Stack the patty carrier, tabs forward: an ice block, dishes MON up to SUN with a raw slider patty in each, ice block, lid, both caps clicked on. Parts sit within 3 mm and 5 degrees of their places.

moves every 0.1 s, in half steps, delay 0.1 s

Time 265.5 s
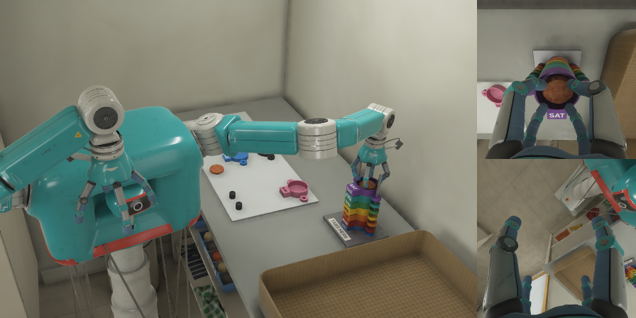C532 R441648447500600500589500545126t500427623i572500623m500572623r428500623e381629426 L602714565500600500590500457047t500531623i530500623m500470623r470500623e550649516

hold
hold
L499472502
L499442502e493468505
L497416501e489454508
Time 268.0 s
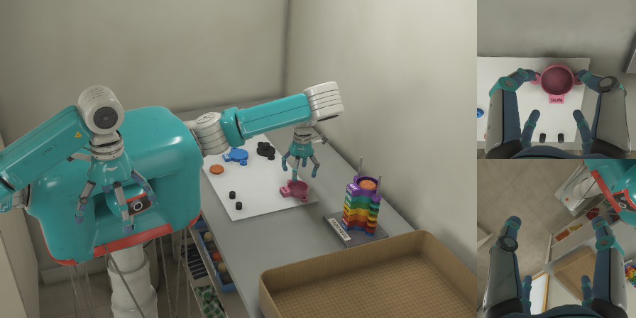C532 R441648447500600500589500545126t500427623i572500623m500572623r428500623e381629426 L556739613500600500591500459086t500549623i549500623m500450623r450500623e559642554

L499502502
hold
hold
hold
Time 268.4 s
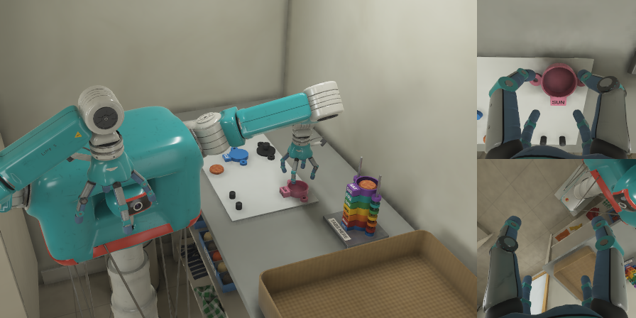C532 R441648447500600500589500545126t500427623i572500623m500572623r428500623e381629426 L556740613500600500591500459086t500549623i549500623m500450623r450500623e559643555

L499520497
L498542495500502500500
L500554496
L501554498500502500500
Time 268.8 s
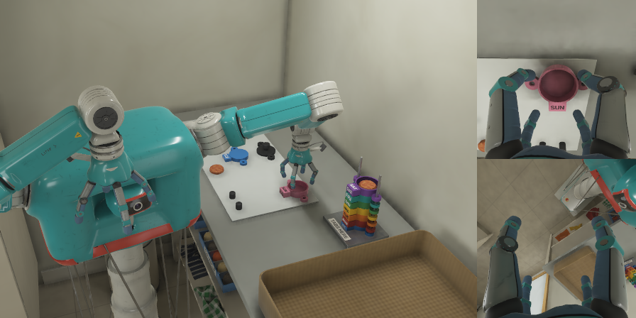C532 R441648447500600500589500545126t500427623i572500623m500572623r428500623e381629426 L556748612500600500591500458086t500549623i549500623m500450623r450500623e560645559

L498540499
L500522500
L500508500
hold
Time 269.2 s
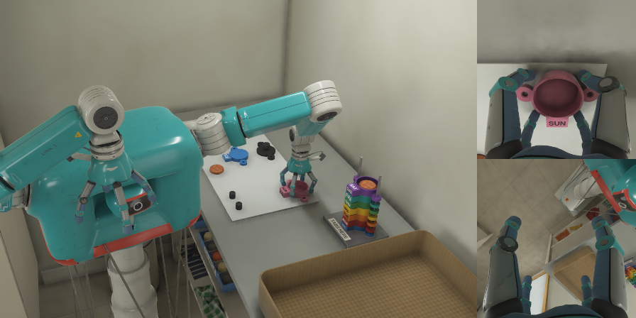C532 R441648447500600500589500545126t500427623i572500623m500572623r428500623e381629426 L556754612500600500590500457086t500549623i549500623m500450623r450500623e560647563

hold
L499498502t500495500i496500500m500504500r504500500
Lt500488500i488500500m500512500r512500500
Lt500488500
Lt500500499i499500500m500501500r501500500
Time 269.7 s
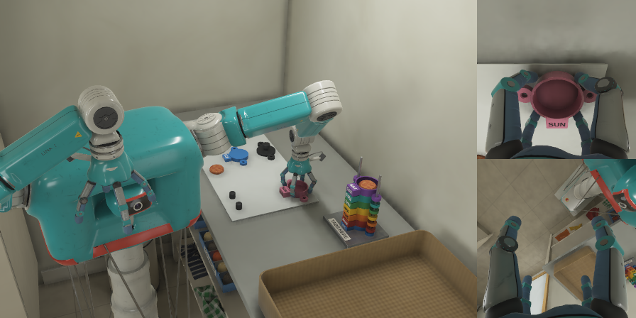C532 R441648447500600500589500545126t500427623i572500623m500572623r428500623e381629426 L556755612500600500590500457073t500543623i543500623m500456624r456500623e560647564

Lt500494498i490500498m500511498r511500498
Lt500485497i478500495m500523495r523500495
Lt500479495i471500491m500531491r531500491
Li472500492
hold
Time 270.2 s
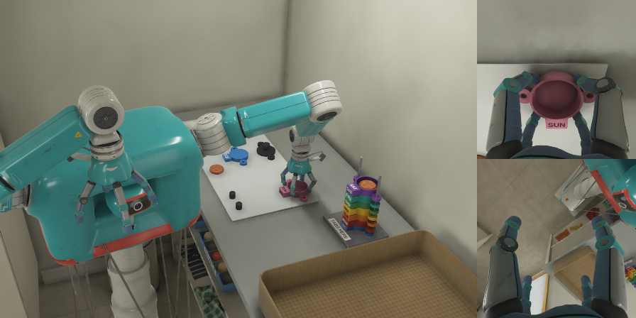C532 R441648447500600500589500545126t500427623i572500623m500572623r428500623e381629426 L556755612500600500590500457070t500541623i541500623m500457623r457500623e560647564

hold
L500472500
L500442500
L505416491e493470443
L510400483
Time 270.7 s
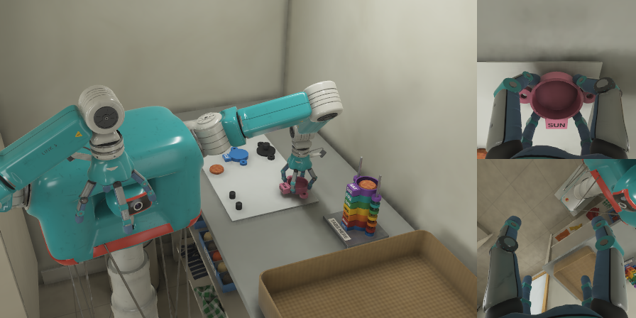C532 R441648447500600500589500545126t500427623i572500623m500572623r428500623e381629426 L556747612500600500591500457070t500541623i541500623m500457623r457500623e559643556

L517394473
L524398465
L529400461
L530400459
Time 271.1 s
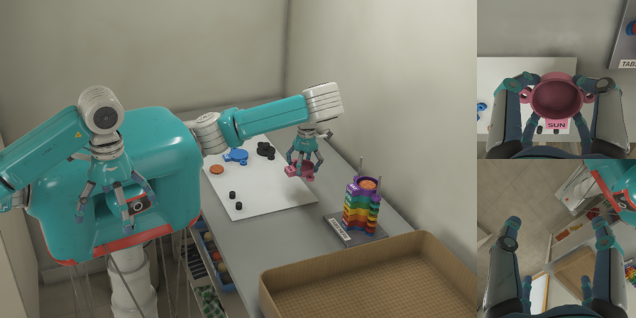C532 R441648447500600500589500545126t500427623i572500623m500572623r428500623e381629426 L560727606501600500590500457070t500541623i541500623m500457623r457500623e556638543

L529400461
L528402458
L533408452m499530491e468476450
L541418443m499530491
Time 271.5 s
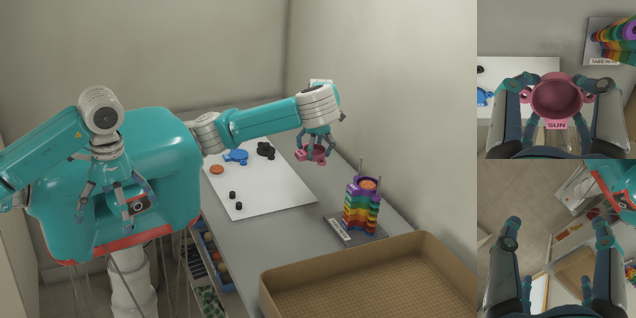C532 R441648447500600500589500545126t500427623i572500623m500572623r428500623e381629426 L566706597501600500590500457070t500541623i540500623m500457623r457500623e550633529

L550436431i473499492m499530491r530499491
L554454423i473499492m498530491r530499491
L560474417i473499492m498530491r530499491e478510458
L561488415i473499492m498530491r530499491e482514462
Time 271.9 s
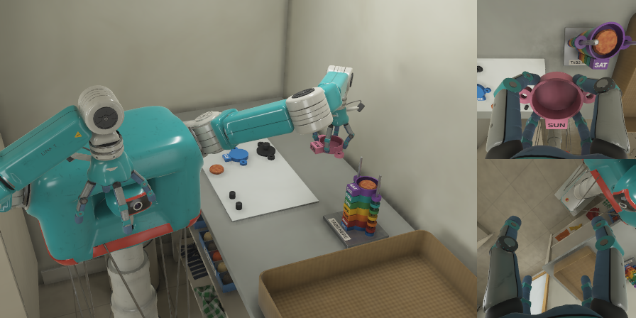C532 R441648447500600500589500545126t500427623i572500623m500572623r428500623e381629426 L577692582500600501590500457070t500541623i541500623m500457623r457500623e543632518

L558496420i473499492m498530491r530499491e487516470
L550498431i473499492m498530491r530499491e492516477
L532500454499502502500i473499492m498530491r530499491e496510486
L517498477i473499492m498530491r530499491e498506495
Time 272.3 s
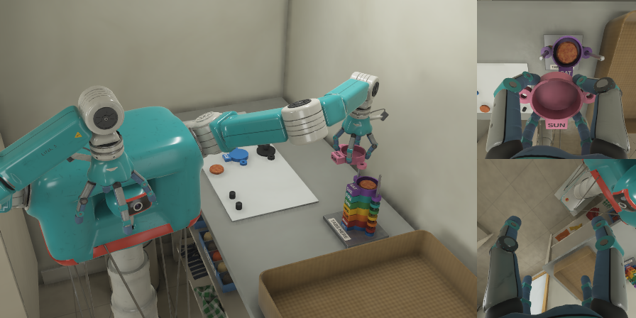C532 R441648446500600500589500545126t500427623i572500623m500572623r428500623e381629426 L590690564500600500590500457070t500541623i541500623m500457623r457500623e540635510

L506498494498500499500i473499492m498530491r530499491
L501496498i473499492m498530491r530499491
Li473499492m498530491r530499491
L499498502i473499492m498530491r530499491
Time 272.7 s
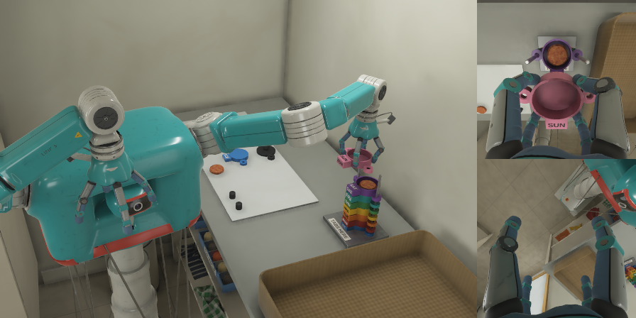C532 R441648447500600500589500545126t500427623i572500623m500572623r428500623e381629426 L592690561500600500590500457070t500541623i541500623m500457623r457500623e540636510

Li473499492m497530491r530499491
Li473499492m497530491r530499491
L503498504i473499492m497530491r530499491
L518502508i473499492m497530491r530499491
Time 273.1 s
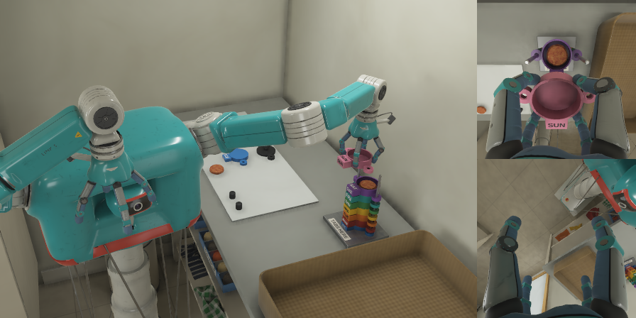C532 R441648447500600500589500545126t500427623i572500623m500572623r428500623e381629426 L592691562500600500590500457070t500541623i541500623m500457623r457500623e540636510

L538508514i473499492m497530491r530499491
L548514517i473499492m497530491r530499491
L545516518500502500500i473499492m497530491r530499491
L528516511i473499492m497530491r530499491
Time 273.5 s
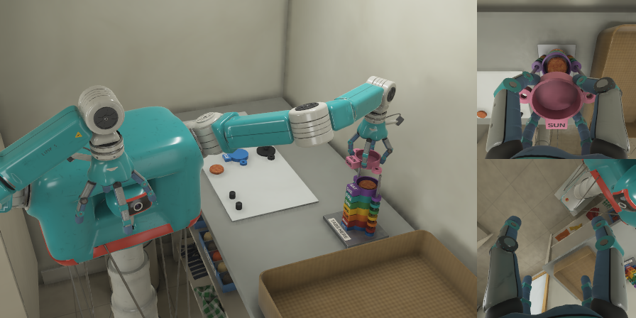C532 R441648447500600500589500545126t500427623i572500623m500572623r428500623e381629426 L601694565500600500590500457070t500541623i541500623m500457623r457500623e547639517

L510516506i473499492m497530491r530499491
L502518501i473499492m497530491r530499491
L499524502i473498492m497530491r530499491e503506499
L499538502i473498492m496530491r530498491e504512497
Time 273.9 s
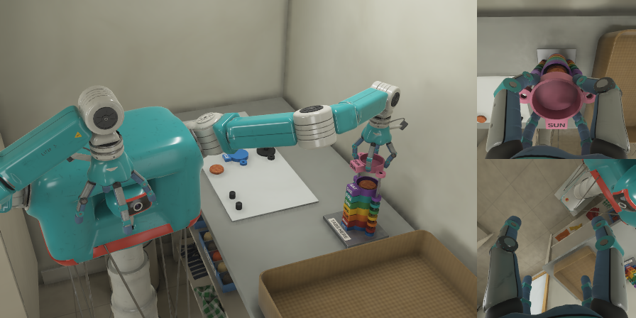C532 R441648446500600501589500545126t500427623i572500623m500572623r428500623e381629426 L603698565500600500590500456070t500541623i541500623m500457623r457500623e548641517

L499552502i473498492m496530491r530498491e506522497
L499554502i473498492m496530491r530498491e506526494
L500548500i473498492m496530491r530498491e506524497
L499532502i473498492m496530491r530498491
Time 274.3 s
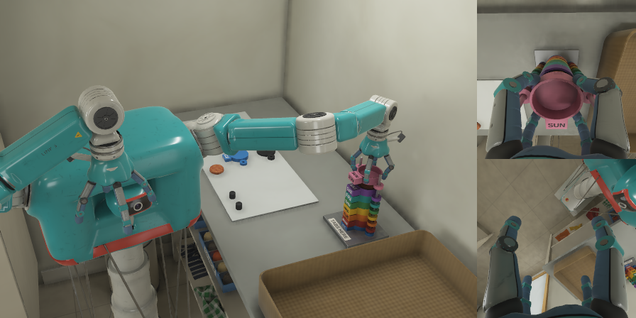C532 R441648446500600500589500545126t500427623i572500623m500572623r428500623e381629426 L603710565500600500590500456070t500541623i541500623m500457623r457500623e549647517

L499518502t500486497i480499495m497523494r523499494
Lt500495499i493500499m499508499r508500499
Lt500501500i501500500m500499500r499500500
R499498502 Lt500502500i502500500m500498500r498500500
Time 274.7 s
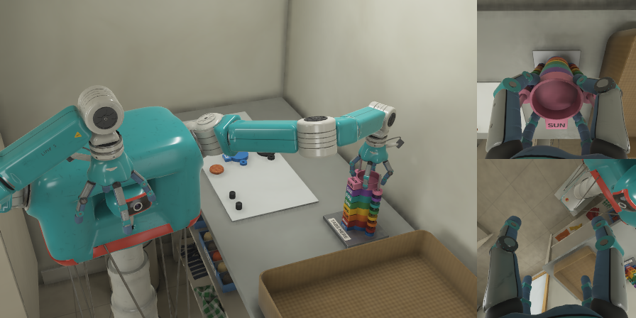C532 R441648447500600500589500545126t500427623i572500623m500572623r428500623e381629426 L603713565500600500590500456074t500543623i543500623m500455623r455500623e550648517

Lt500503500i503500500m500497500r497500500
Lt500504500i504500500m500496500r496500500
Lt500507500i507500500m500494500r494500500
Lt500505500m500497500r497500500
L499498502
Li501500500
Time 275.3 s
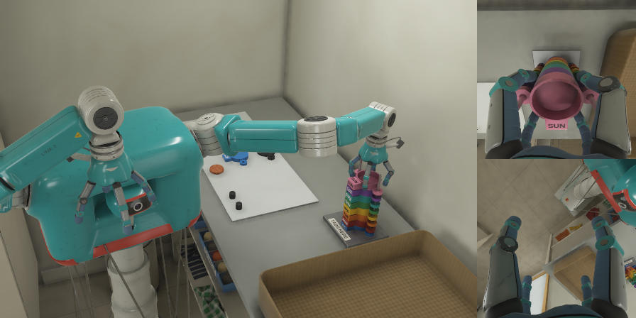C532 R441648446500600500589500545126t500427623i572500623m500572623r428500623e381629426 L603713565500600500590500456085t500549623i550500623m500450623r450500623e550648517

hold
hold
L499472502
L499442502
L497414501
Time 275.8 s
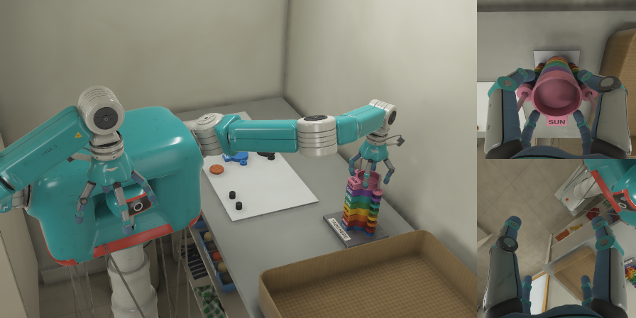C532 R441648446500600500589500545126t500427623i572500623m500572623r428500623e381629426 L603709565500600500590500456086t500549623i550500623m500450623r450500623e550647517

L489404508t500495500i495500500m500504500r505500500e488452509
L462426527i494500500m500505500e482452504
L431458546t500495500m500505500r505500500e481464496
L413482557500498500500t500495500i495500500m500505500r505500500e484474496
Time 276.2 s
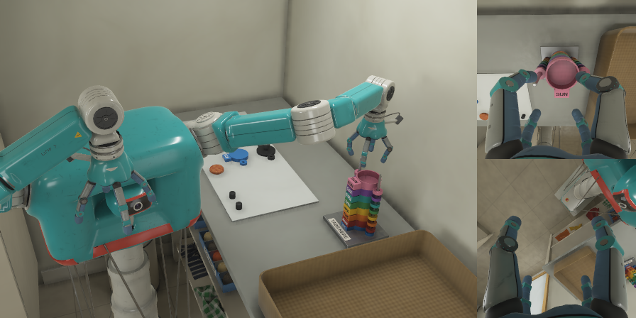C532 R441648446500600500589500545126t500427623i572500623m500572623r428500623e381629426 L597693569500600500590500456078t500545623i545500623m500454623r454500623e547638517

L410494560t500495500i495500500m500505500r505500500e488476500
L409504561t500498500i497500500m500503500r503500500e493480508
L410512562t500492499i487500498m500513498r513500498e499484513
L411522561t500497500i496500500m500504500r504500500e504488521
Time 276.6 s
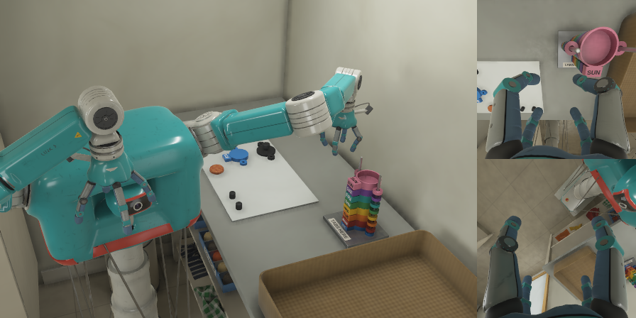C532 R441648446500600501589500545126t500427623i572500623m500572623r428500623e381629426 L578693581500600500590500457068t500541623i541500623m500459623r459500623e544632517

L414528560t500491499i487500498m500513498r513500498
L415534558t500503501i505500501m500496501r495500501
L416540556500498500500
L418542557
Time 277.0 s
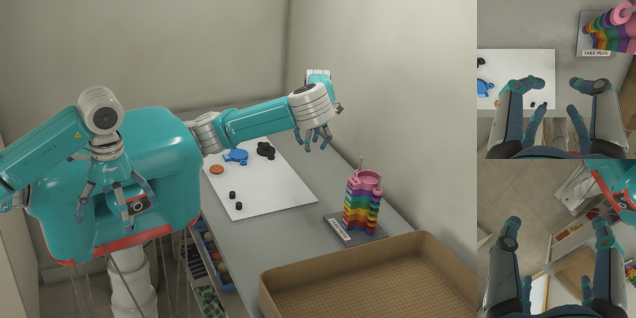C532 R441648446500600501589500545126t500427623i572500623m500572623r428500623e381629426 L559700594500600500590500457057t500536623i534500622m500466623r465500623e546630523

L418544557r497500500
L418544557
L419544555e521498585
L419544555
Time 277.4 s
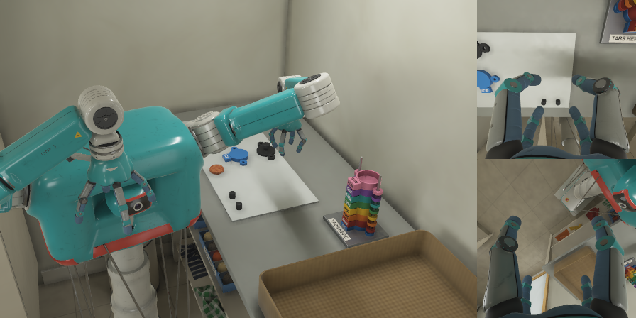C532 R441648447500600501589500545126t500427623i572500623m500572623r428500623e381629426 L539711607500600500591500458065t500539623i539500623m500461623r461500623e552630542

L416544556
L416544556
L419546555
L419544555502498501500
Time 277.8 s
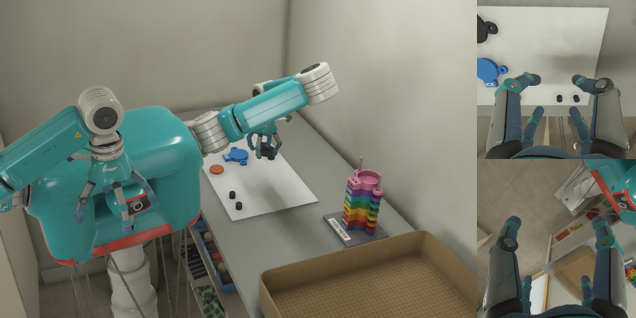C532 R441648447500600501589500545126t500427623i572500623m500572623r428500623e381629426 L521722619500600499591500458065t500539623i540500623m500461623r461500623e555634566

L418544557
L418544557
L419544555
L419544555
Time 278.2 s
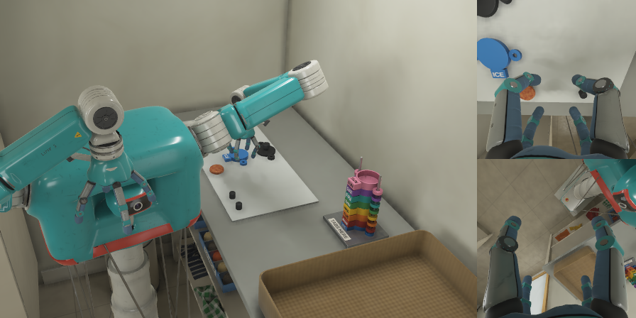C532 R441648447500600501589500545126t500427623i572500623m500572623r428500623e381629426 L503732631500600500591500459065t500539623i540500623m500461623r461500623e551643590

L419544555
L424540549
L435532542
L459520528501498498500
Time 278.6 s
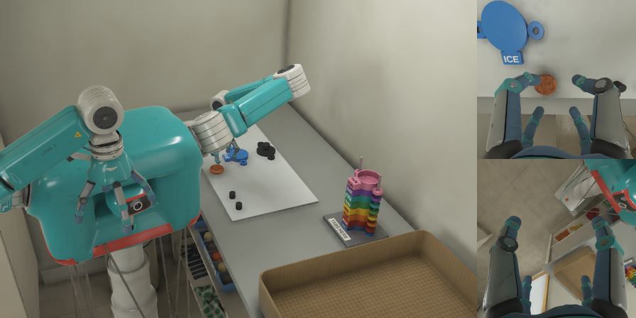C532 R441648447500600500589500545126t500427623i572500623m500572623r428500623e381629426 L487741642500600500591500459065t500539623i540500623m500461623r461500623e541653608

L478510515
L492504507
L496500503
hold
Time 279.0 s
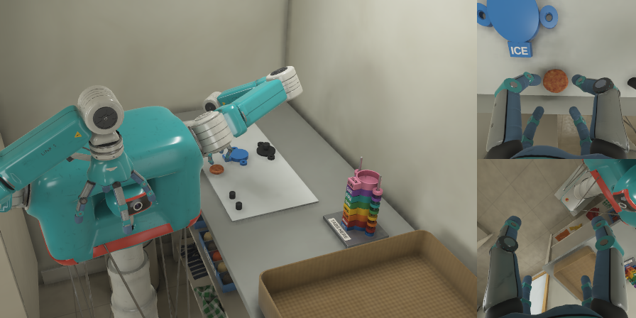C532 R441648447500600500589500545126t500427623i572500623m500572623r428500623e381629426 L483743644500600500591500460065t500539623i540500623m500461623r461500623e539655611

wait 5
L501500498
hold
L500498500
hold
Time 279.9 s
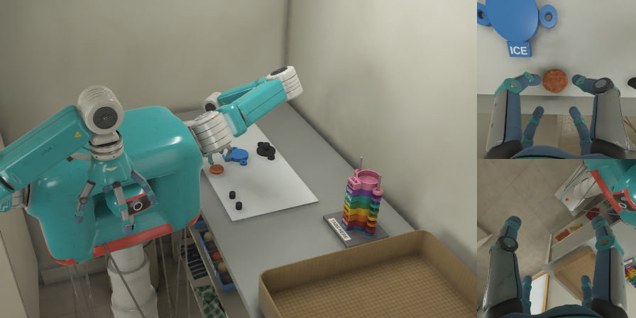C532 R441648447500600500589500545126t500427623i572500623m500572623r428500623e381629426 L484743644500600500591500460065t500539623i540500623m500461623r461500623e539655611

L499502502
L499520502
L499538502
L498548503
L499550502
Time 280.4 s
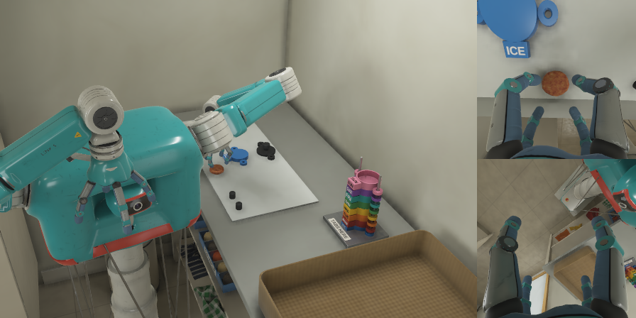C532 R441648447500600500589500545126t500427623i572500623m500572623r428500623e381629426 L484748644500600500591500460065t500539623i540500623m500461623r461500623e537659613

L500538500
L500520500
L499506502
L499500502
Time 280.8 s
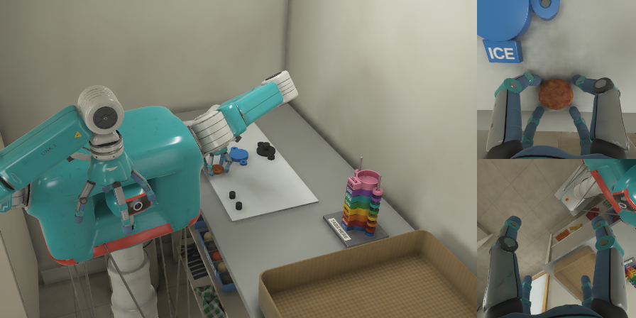C532 R441648447500600500589500545126t500427623i572500623m500572623r428500623e381629426 L483756644500600500591500460065t500539623i540500623m500461623r461500623e535661615

hold
L500498500t500496500i496500500m500504500r504500500
Lt500488500i488500500m500512500r512500500
Lt500488500i488500500m500512500r512500500
Lt500497499i495500499m500505499r505500499
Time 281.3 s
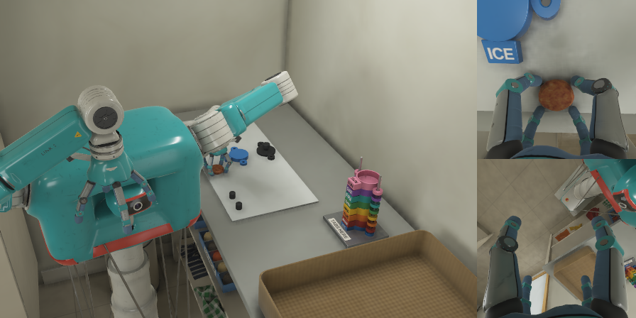C532 R441648447500600500589500545126t500427623i572500623m500572623r428500623e381629426 L483756644500600500591500460052t500532623i533500623m500467623r467500623e535661615

Lt500495498i492500498m500509497r507500498
hold
Lm500508498
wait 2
L500474500
L503446499
